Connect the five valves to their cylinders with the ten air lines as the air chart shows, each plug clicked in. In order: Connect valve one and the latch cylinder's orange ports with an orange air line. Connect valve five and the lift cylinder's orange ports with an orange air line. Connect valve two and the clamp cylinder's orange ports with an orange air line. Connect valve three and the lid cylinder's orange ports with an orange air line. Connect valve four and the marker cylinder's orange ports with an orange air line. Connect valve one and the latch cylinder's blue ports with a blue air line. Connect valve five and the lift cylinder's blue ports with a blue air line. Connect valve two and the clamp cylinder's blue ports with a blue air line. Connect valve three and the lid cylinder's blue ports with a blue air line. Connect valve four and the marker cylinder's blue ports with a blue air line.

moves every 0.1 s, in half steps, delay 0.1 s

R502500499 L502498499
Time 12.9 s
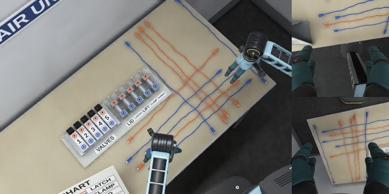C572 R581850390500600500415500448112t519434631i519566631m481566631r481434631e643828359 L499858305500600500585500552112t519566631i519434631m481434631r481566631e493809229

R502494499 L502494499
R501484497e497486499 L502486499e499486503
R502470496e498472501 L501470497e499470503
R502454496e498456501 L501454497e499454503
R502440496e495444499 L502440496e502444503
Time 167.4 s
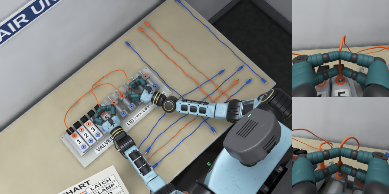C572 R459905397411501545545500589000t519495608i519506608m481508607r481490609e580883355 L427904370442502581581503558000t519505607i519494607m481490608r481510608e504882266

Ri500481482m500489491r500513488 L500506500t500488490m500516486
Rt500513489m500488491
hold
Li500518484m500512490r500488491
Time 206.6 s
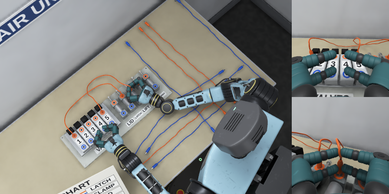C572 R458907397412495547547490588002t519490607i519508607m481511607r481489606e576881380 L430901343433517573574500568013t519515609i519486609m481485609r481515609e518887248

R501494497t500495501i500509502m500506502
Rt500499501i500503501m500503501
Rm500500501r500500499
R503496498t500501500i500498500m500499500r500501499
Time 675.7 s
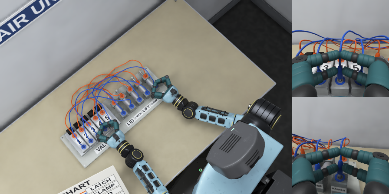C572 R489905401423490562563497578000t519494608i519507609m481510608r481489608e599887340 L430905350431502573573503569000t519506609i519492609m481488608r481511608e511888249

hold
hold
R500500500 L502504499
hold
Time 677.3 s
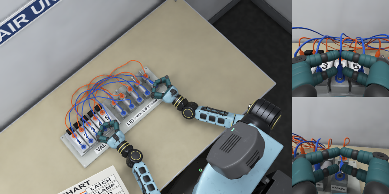C572 R489906401422490562563497578000t519494608i519507609m481509608r481490608e599887341 L430907350431503573573502569003t519510609i519490608m481487609r481512608e502887244

Lt500502500
Li500499500
hold
L500498500499500498500
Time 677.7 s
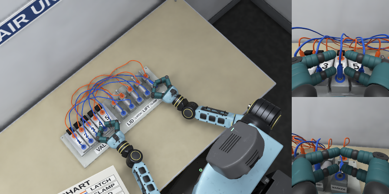C572 R489906401422490562563497578000t519494608i519507609m481509608r481490608e599887340 L430907350431503573573502569013t519515609i519485609m481485609r481515609e502887244

L498498501496500498500
L497502502491498489500e529504518
L498498504489500485500e541504527
L496490505491500484500
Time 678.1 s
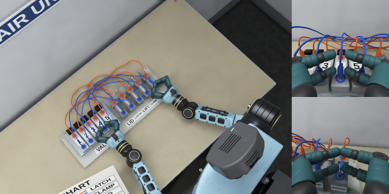C572 R489906401422490562563497578000t519494608i519507609m481509608r481490608e599887340 L429907350431507572573502569014t519515609i519485609m481485609r481515609e504887245

L496490505489500485500
L498496504491500489500
L500504500
hold
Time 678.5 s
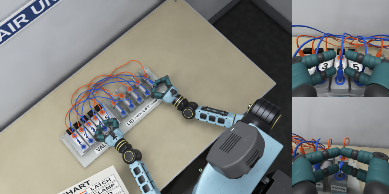C572 R489906401422490562563497578000t519494608i519507609m481509608r481490608e599887340 L429906351432516572573500569014t519515609i519485609m481485609r481515609e502887245

hold
hold
hold
Lr500501501
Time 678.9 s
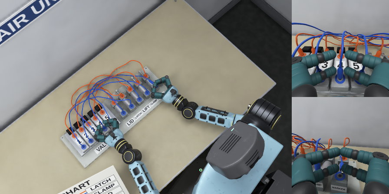C572 R489906401422490562563497578000t519494608i519507609m481509608r481490608e599887340 L429907351433517572573500568014t519515609i519485609m481485609r481515609e501887244

Ri500499499 Lt500495500i500505500m500505500r500496501
Lr500495500
L502500499t500495500i500505500m500505500r500495500
Lt500495500i500505500m500500499r500500499
Lt500495500i500505500m500500499r500501500
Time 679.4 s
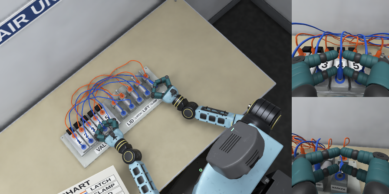C572 R489906401422490562563497578000t519494608i519507608m481509608r481490608e599887340 L429907351433517572573500568005t519510609i519489609m481488610r481512610e501887244

Lt500495500i500505500
Lt500499499i500501499m500501499r500499499
L502498499t500494495i500509493m500509494r500491495
Lt500489489i500516485m500517487r500484487
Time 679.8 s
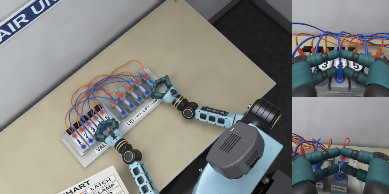C572 R489906401422490562563497578000t519494608i519507608m481509608r481490608e599887340 L429907351433517572573500568001t519508611i519491611m481487610r481513609e501887244

Ri500498499 Lt500486486i500521479m500521481r500480481
L502498499500500500500t500487488i500519482m500519483r500482484
Lt500490492i500515488m500515488r500486489
Lt500492494i500512491m500511491r500489492
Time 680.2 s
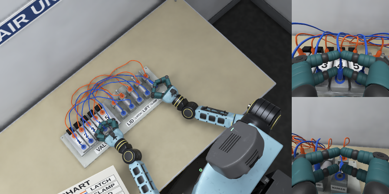C572 R489906401422490562563497578000t519494608i519507608m481509608r481490608e599887340 L429907351433517572573500569000t519507608i519492608m481490608r481511608e501887244

hold
Li500512491
hold
L501500497
L501502497
L501506497
